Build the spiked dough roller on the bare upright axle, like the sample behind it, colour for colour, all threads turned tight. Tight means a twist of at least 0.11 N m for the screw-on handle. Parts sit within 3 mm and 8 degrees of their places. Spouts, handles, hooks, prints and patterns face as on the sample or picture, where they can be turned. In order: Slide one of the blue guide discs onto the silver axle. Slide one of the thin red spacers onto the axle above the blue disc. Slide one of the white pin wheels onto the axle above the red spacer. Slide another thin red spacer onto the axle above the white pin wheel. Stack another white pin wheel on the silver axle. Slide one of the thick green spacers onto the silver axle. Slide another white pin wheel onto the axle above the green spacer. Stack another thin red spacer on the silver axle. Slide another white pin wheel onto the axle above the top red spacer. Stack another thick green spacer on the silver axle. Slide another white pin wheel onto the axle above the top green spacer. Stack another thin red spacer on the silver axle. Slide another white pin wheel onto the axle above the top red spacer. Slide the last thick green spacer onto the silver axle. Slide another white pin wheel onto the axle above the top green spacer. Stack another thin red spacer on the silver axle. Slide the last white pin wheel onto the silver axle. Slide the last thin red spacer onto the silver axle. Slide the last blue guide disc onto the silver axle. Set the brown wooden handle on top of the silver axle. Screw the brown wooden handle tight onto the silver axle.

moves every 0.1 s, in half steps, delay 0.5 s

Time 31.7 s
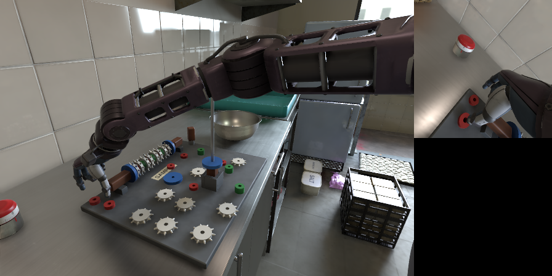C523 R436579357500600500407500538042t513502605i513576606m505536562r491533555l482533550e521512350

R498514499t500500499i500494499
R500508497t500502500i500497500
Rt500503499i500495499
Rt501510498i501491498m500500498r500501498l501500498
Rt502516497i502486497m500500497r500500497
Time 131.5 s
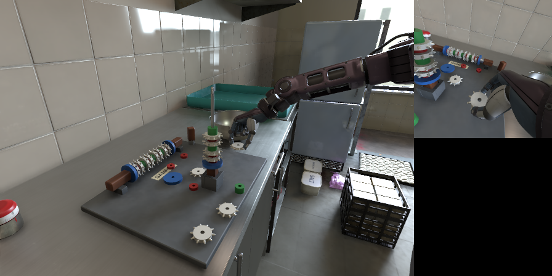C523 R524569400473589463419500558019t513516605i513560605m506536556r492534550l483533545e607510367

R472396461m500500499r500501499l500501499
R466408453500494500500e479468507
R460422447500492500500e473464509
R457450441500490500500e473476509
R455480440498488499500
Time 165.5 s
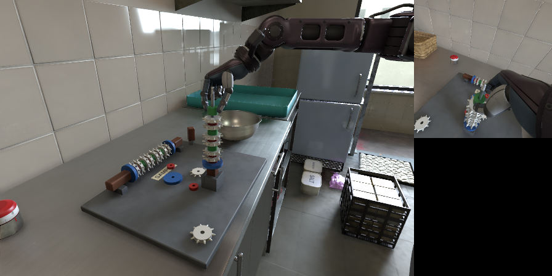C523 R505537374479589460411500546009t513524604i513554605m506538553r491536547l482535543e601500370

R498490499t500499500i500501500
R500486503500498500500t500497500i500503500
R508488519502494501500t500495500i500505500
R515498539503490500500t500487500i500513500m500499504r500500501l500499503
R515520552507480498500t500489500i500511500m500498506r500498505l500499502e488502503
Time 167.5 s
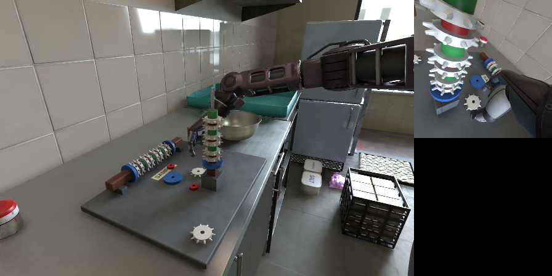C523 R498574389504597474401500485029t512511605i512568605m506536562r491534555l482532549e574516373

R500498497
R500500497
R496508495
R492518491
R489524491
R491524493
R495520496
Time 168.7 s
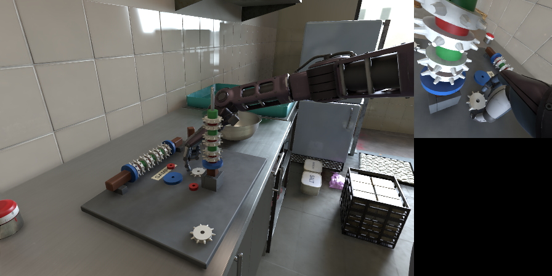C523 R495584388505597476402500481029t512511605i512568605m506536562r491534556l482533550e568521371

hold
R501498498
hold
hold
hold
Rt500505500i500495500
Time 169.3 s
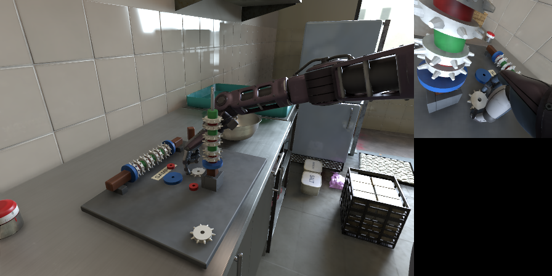C523 R495586388505597476402500481029t512511605i512568605m506536562r491534556l482533550e567523371

hold
Rt500505500i500495500
Rt500504500i500495500
Rt500504500i500495500
Rt500501500i500498500
Rt501506499i501494499m500500499r500500499l500500499
Rt501510498i501490498m500500497r500500497l501500498
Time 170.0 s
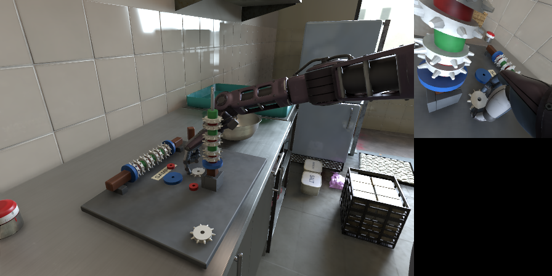C523 R495586388505597476402500481024t512514605i512565605m506536562r491534556l482533550e567523371

R501490498t501511498i501489498
R501474498500502500500t500512497i501488497m500500497l501500498
R503450502500510500500m500500497r500500498l501500498
R508428509500520500500t500507499i501492499r500500498
R513408513500528500500m500500497r500500498l500500498
R519398512500532500500t501508499r500500498l500500498e555438510
R522390507500532500500m500501498r500500498e555434507
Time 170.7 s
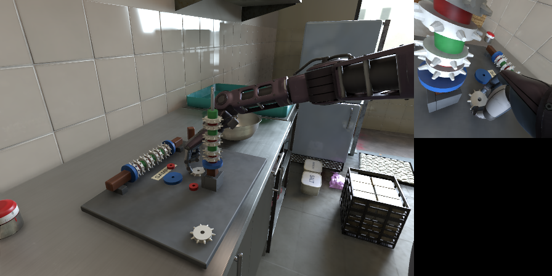C523 R495585388505597476402500481018t513517604i512561605m506536559r491534553l482533548e567522371

R524388506500532500500t501510498i501490498r500501498l500501498
R522390497500532500500t501511498i502489497m500501498r500501498
R523392487500532500500t501512498i502488497
R524394476500532500500t501514497i502487497r500501498l500501499
R524396468500530500500t501516496i501485496
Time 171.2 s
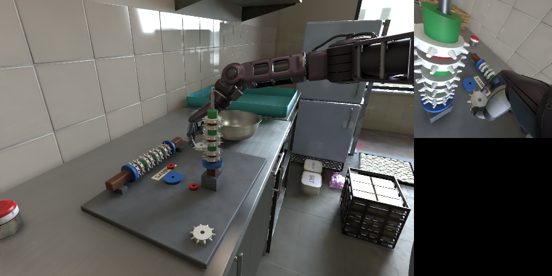C523 R498564392500597476400500502019t512517604i512560606m506536555r492534550l482533545e578512373

R524404463498528499500
R522418462498524499500i502485496r500501499e529468489
R517436465500518500500e526474490
R513460470500510500500
R507480478498506499500
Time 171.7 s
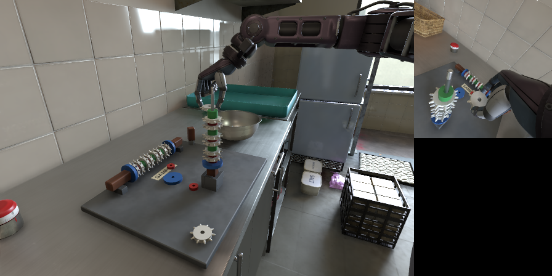C523 R504536389493597478405500530019t512517604i513560605m506537553r492535548l482535543e591498372

Rt501513497i502487497
Rt501509499i501491499
Rt501507499i501493499r500500501
Rm500500501
Rr500499501l500500501
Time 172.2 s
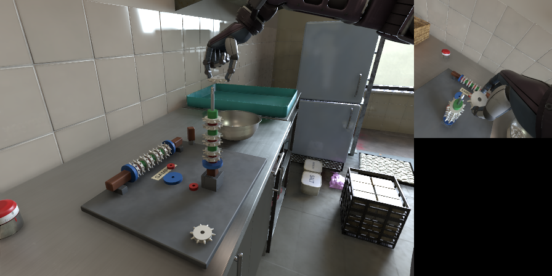C523 R509519381489597479411500545018t512517604i513560605m506537553r492536547l482535543e599491370

Rr500499501
R498498493
R496498489
R494498485
R494500485
R493500487
R494500488
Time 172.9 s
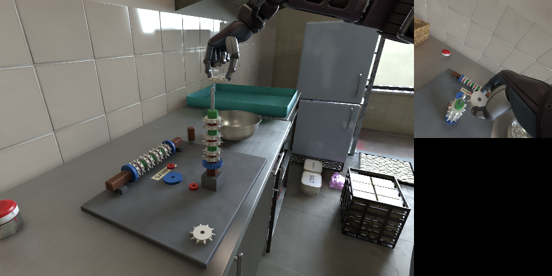C523 R509519381489597479411500546019t513517604i513560606m506537554r492535548l482535544e599491370

R494500488
R494500485
R494500485
R493500487
R493502487
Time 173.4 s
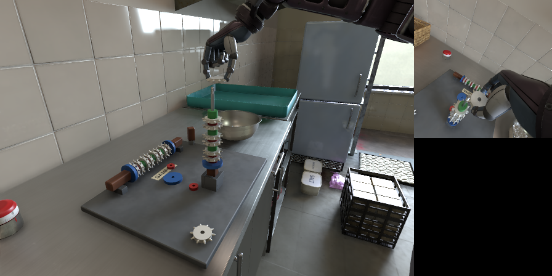C523 R507519378489597479411500546019t513517604i513560606m506537554r492535548l482535544e598491370

R493502487
R496502489
R498506493
R499510494
R500512497
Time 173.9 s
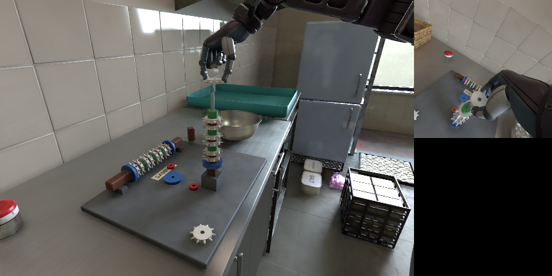C523 R506519375489597479411500546019t513517604i513560606m506537554r492535548l482535544e597491370

R500508497
R500498497i500492498m500500501l501499500
Rt500510499i500490498m499500500l501500500
Rm500500499r500501499l500500499
R498500499
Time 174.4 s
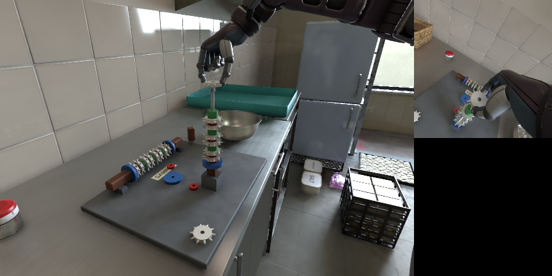C523 R505521373489597479411500546019t513517604i513560606m506537554r492535548l482535544e597491370

Rt501510498
hold
Rt501509498i502492498
R500496497t500507499i502493499
R500490497i501494499m500500501r500499501l501500501
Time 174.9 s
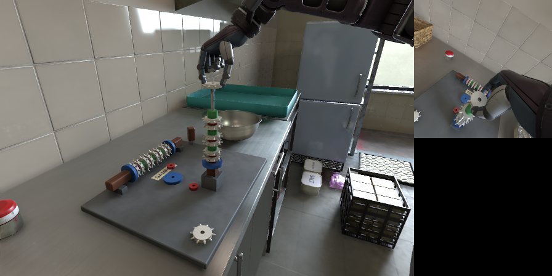C523 R505521373489597479411500546019t513517605i512560605m505537554r492535548l482535544e597491370

R500488497i501493499
hold
Rm500500501
hold
hold
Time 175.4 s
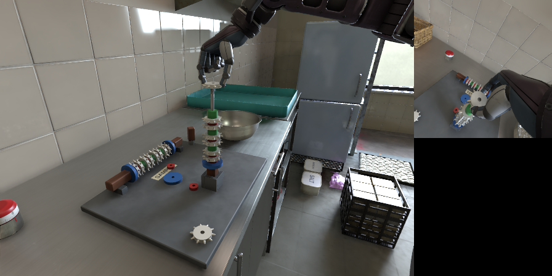C523 R505521374489597479411500546019t513517605i513560605m506537553r492536548l481535543e597491370

hold
R498500499
R497504498
R497506498
R498508499
R500506497
R500506497
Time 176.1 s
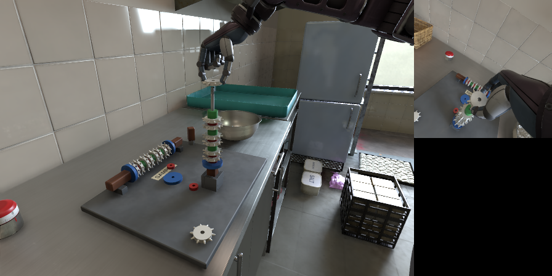C523 R505520374489597479411500546019t513517605i513560605m506537555r492535549l482535544e597491370

R500506497
hold
hold
hold
R500516497
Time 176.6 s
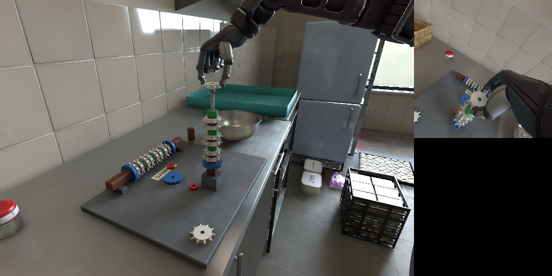C523 R505522374489597479411500546019t513517605i513560605m506537555r492535549l482535544e597491370

R500534497
R500546497
R500550497
R498540496
R500526497
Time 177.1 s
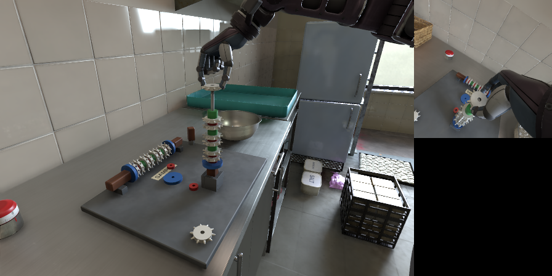C523 R505523374489597479411500546019t513517605i513560605m506537555r492535549l482535544e597492370

R500512497
R500504497
hold
hold
hold
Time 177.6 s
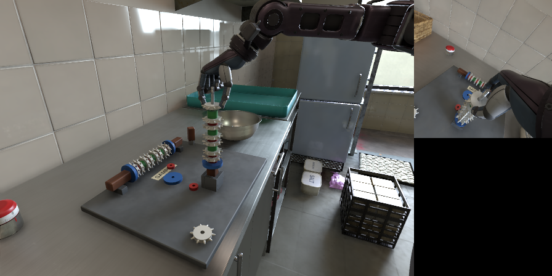C523 R505534374489597479411500546019t513517605i513560605m506537555r492535549l482535544e598495371

Rt500506499i500494499
R500496497t500502500i500498500
R500492497t500499500i500501500
R500488497t500497500i500503500
R498484499t500495500i500505500
R500480500t500493500i500508500m500499503r500500502l500499502
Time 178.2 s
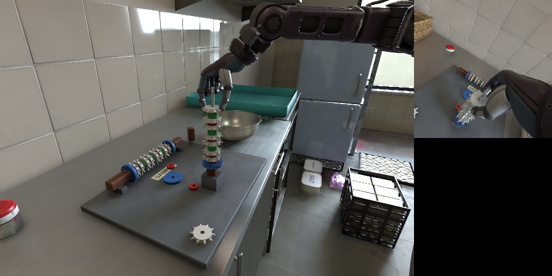C523 R505535374489597479411500546019t513517605i513560605m506537555r492535549l482535544e598496371

R505482514503496500500t500495500i500506500m500500505l500498503
R510488530507490498500i500503500m500499506r500499505
R507496541511480496500l500498503
R501504544515474494500m500500503r500499504
R494514544518470493500l500500501
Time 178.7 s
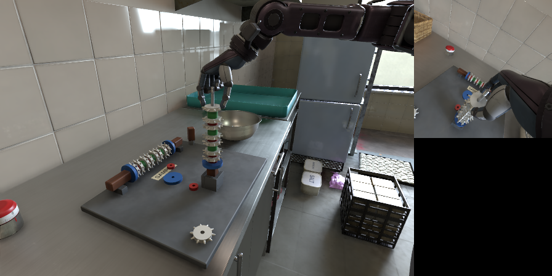C523 R505533374489597479411500546024t513514605i513564606m506537555r492535549l482535544e598495371

R489522540521468493500t500501500l500501501e475498506
R486530537521468496500
R483534535522468497500l500501502
R478542531522466497500
R474546528521466499500
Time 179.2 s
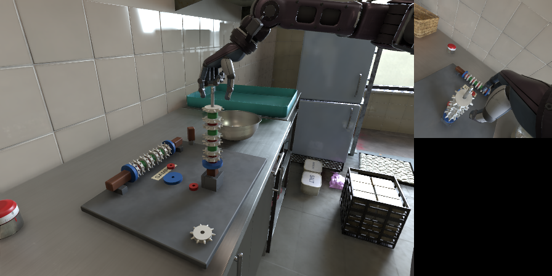C523 R507531382494599484406500535031t513509605i513569606m506536561r492534554l482532548e597495371

R470550520522468502500
R468554515522466502500
R466556511520466503500
R462558506519466505500
R462558501521468506500
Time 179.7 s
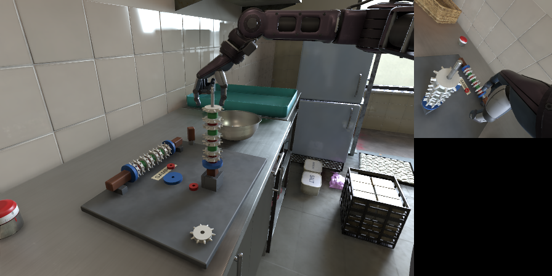C523 R503539393500600502400500506030t513510605i513569606m506537562r492534555l482533550e589497373

R462558496521466506500
R463558492519466508500e470534497
R465554490518466509500e467532497
R469550488517466511500
R470550487517466511500
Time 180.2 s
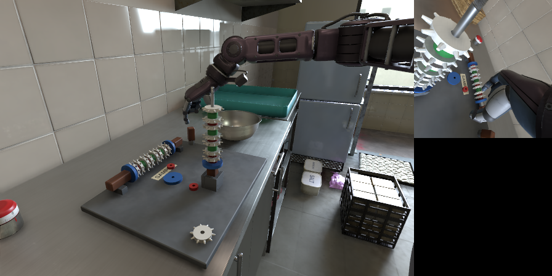C523 R494553398495598519403500476030t513510605i513569606m506537562r492534555l482533550e580504374

R474546488515472509500
R476544489513476510500
R481538492508482506500
R485530496505490504500
R492516497
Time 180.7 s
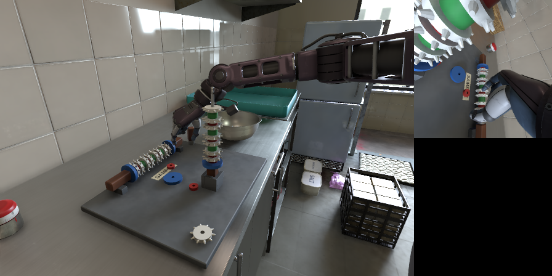C523 R484568397481593531415500448030t513510605i513569606m506537562r492534555l482533550e571513373

R497504498502498501500
hold
hold
R494508498t500505500i500496500
R487520497
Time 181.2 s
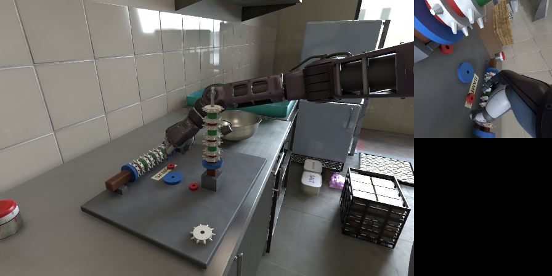C523 R478579396469589534426500433030t513510605i513569606m506537562r492534555l482533550e565522371

R484526498i500495500
R486524499t500504500i500495500
R493520499t500502499i500496499
R497514498t501508499i501491499m500500499r500500499l501500499
R500506497t500502499i500496499m499500500r499500500
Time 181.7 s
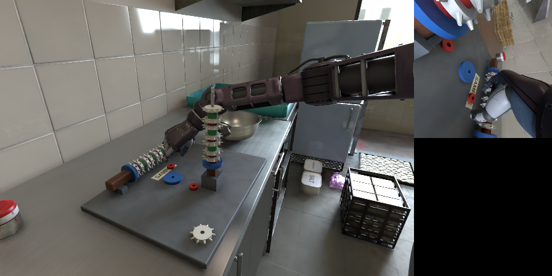C523 R477580396468588534427500432029t513511605i513568606m506537562r492534555l482533550e564523370

Rt500507499i500492499m500500499r500500499
Rt500499500i500503500m500500501r500500501
Rt500498501i500504501
Rt500499501i500501501l500500501
Rt500501500i500499500
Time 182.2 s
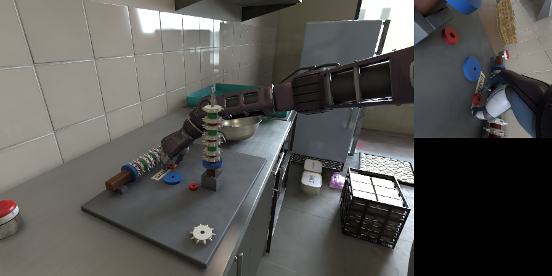C523 R475586396468588534427500432019t513517604i513560605m506537562r492534555l482533550e559527368

Rt501508499i501493499m500500498r500500499l500500499
Rt501513497i501488497m500500497r500500497l500500498
hold
R504500498497502498500m500500497l501500498
R508498496494506495500t501505499i501494499m500500497r500500498l501500498
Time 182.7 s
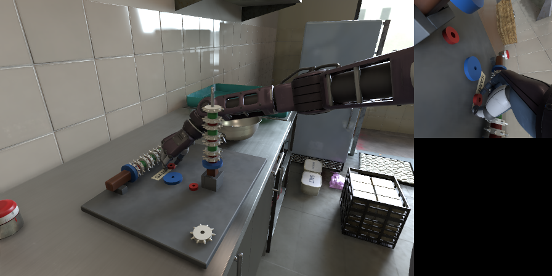C523 R475586396468588535427500432016t512519605i513558605m505537563r492534555l482533550e559527368

R512498494490510490500t501502500i501497500r500500498
R519498492485514486500m500500497r500500498l500500498
R525498491481518482500m500500499r500501499e502480507
R527498491476520482500t500503500i501495499e499482507
R527498491473520482500e502486504
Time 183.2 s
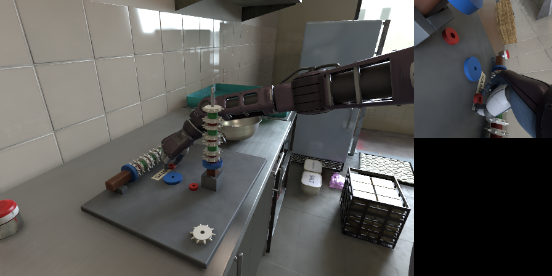C523 R475586396469589533426500433010t512523604i513555605m506537559r492534553l483533548e559527368

R527500491473520482500t499500500i500498500m500500502r499500501l500500501
R529500492472520484500t501500500m500500503r499500502l500500502
R529500492472522484500t501500500m500500504r500500503l500500503
R529500492473522486500
R529500492473520486500t500501500
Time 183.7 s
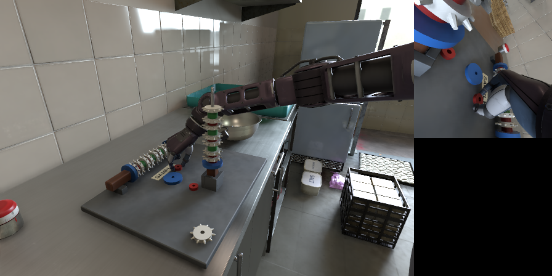C523 R481586394485597521417500444011t512523604i513556605m506537556r492534551l482533546e560523369

R532500492471520488500
R531500493470520490500t500502500
R531500493469522491500r500499501
R529500492471522492500
R530502490471520492500
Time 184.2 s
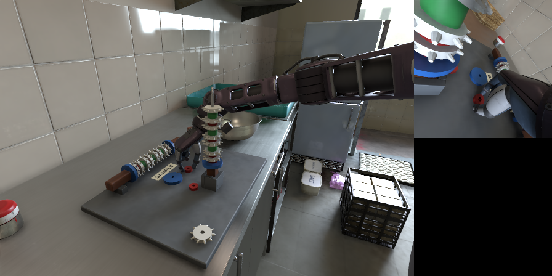C523 R488586392501600498408500461012t513522605i512557606m506537560r492534554l482533548e561522370

R532502492469520494500t501500500
R531502493472518496500
R528502494475516496500
R521502493481512498500
R514502495487510497500
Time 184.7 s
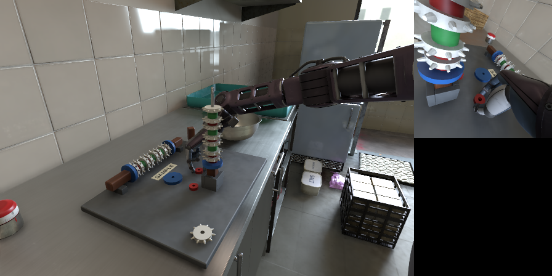C523 R496586390506595471402500479010t512523605i513556606m506537561r492534555l482533549e564524370

R508502496493506499500
hold
hold
Rt500501500i500496499m500500501
Rt500505499i501492498
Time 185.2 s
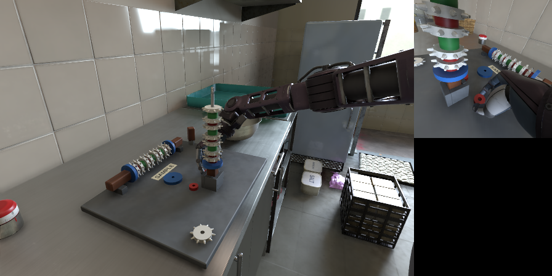C523 R503586388503586450400500493011t513523605i513557606m506537561r492533555l482533549e568526370

Rt501511497i502487496m500500498r500500498l500500499
Rt501515496i502483495l500500498
Ri502484495r500500497
R498488496m500500497l501500498
R500472497503502500500r500500498l501501498e515478509
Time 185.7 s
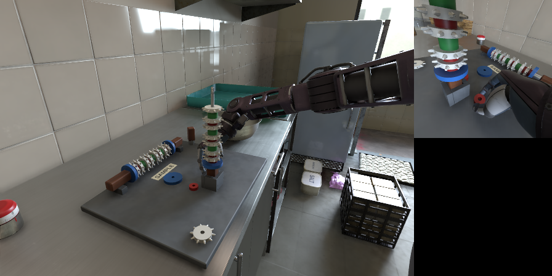C523 R503586388502585448400500495011t513523605i513556606m506537561r492533555l482533549e569527370

R500444503503510500500t501512497i502489497m500500497r500500498e536462513
R502422507502516501500t500507498i501493498m500500497r500500498l500500498e547452514
R505402509502522501500i501494498l500500498
R505392509503528500500m500501498r499501499
R508388506503528500500t501508498i501492498
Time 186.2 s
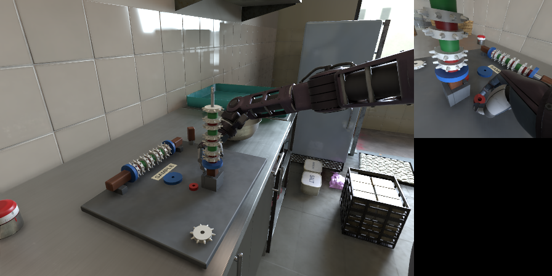C523 R503585388502585448400500495009t513524605i513554605m506537558r492533552l482533546e569527370

R510388500503528500500t501510498i501490498r500501499l500501500
R511390496506526499500t501511497i502489497r500501499l500501499
R511386493506528499500t501512496i502487496m500500499
R510388480504526498500t501514496i502485496r500501499
R509392466501522498500t501515495i502485495r500501499e540452488
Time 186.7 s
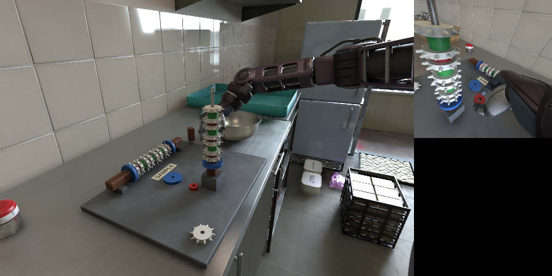C523 R504563390493586450401500514010t513523604i513555605m506537554r492534549l482534544e582514373

R507408455501518498500
R504424452501516498500t502515496
R501448456501510498500
R499470462500506500500
R500488474t501514496i502487496
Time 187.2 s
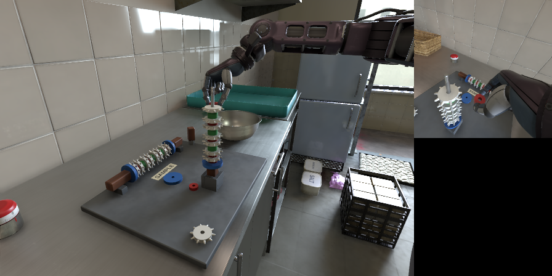C523 R507534389483589457407500537010t513524604i513555605m506538553r492535548l482535543e595502372

Rt501513496i502488496
Rt500508498i501493498r500501499
Rt500507498i501494498r499500500
Rm500500501l500500501
Rr500500501
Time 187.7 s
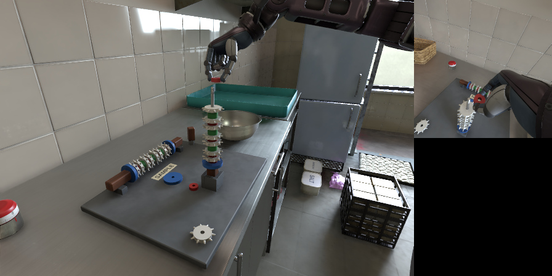C523 R507520378479589460411500546010t513524604i513554605m506538553r492536548l482535543e601495369

Rm500500502r500500501
hold
hold
R498500496
R496500492
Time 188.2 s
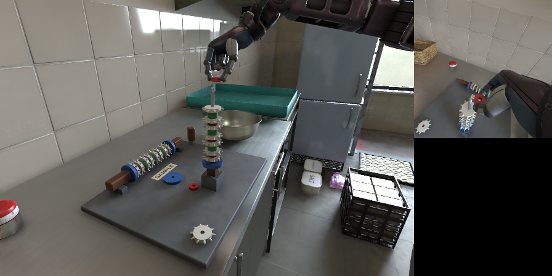C523 R507520378479589460411500546010t513524604i513555605m506538553r491536548l482535543e601495369

R494500488
R494500485
R494500485
R494500488
R494500488
R495500486
R495502486
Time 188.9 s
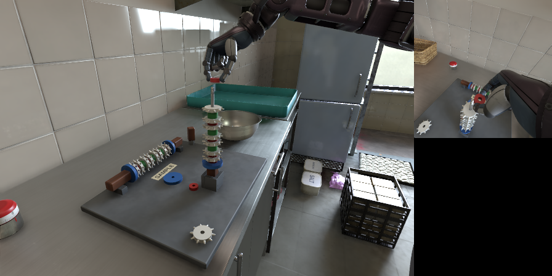C523 R507520377479589460411500546010t513524604i513555605m506538555r491536548l482535544e601495369

R496506492
R498510496
R500512497
R500510497
hold
